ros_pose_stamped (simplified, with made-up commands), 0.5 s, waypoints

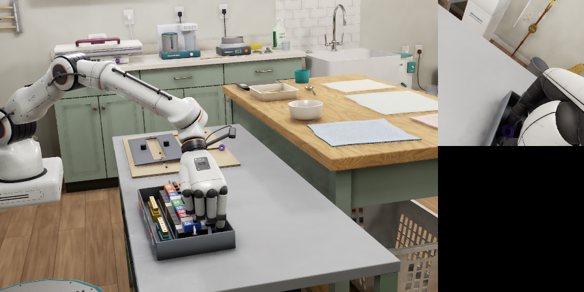R 592 -633 33, 3 0 -100, 2 -100 0, 7, tips 23 47 176, 22 86 179, 10 64 89, -14 61 79, -31 60 72. Base. Camera 339 -1883 605, 20 94 -27, 97 -23 -5
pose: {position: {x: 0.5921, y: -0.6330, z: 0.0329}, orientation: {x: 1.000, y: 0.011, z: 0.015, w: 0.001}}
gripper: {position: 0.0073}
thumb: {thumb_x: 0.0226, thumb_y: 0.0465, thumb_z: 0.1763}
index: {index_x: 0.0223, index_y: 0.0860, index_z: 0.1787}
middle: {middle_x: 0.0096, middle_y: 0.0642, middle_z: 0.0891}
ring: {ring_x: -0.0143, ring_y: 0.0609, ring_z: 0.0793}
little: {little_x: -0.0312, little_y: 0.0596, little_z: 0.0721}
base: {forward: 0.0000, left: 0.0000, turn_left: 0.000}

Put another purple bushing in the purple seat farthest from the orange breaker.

pose: {position: {x: 0.5927, y: -0.6327, z: 0.0325}, orientation: {x: 1.000, y: 0.012, z: 0.018, w: 0.000}}
gripper: {position: 0.0124}
thumb: {thumb_x: 0.0225, thumb_y: 0.0434, thumb_z: 0.1764}
index: {index_x: 0.0223, index_y: 0.0901, index_z: 0.1790}
middle: {middle_x: 0.0095, middle_y: 0.0642, middle_z: 0.0890}
ring: {ring_x: -0.0145, ring_y: 0.0613, ring_z: 0.0788}
little: {little_x: -0.0305, little_y: 0.0591, little_z: 0.0727}
base: {forward: 0.0000, left: 0.0006, turn_left: 0.000}
